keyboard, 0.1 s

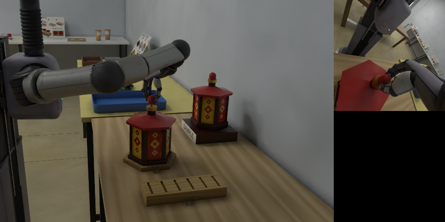R -41 326 1127, 0 100 -1, -84 1 54, 22, tips 13 21 105, 17 57 105, 4 55 105, -10 50 102. Base. Camera 564, 1 31 95, 100 -4 0

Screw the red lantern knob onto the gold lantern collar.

> x15
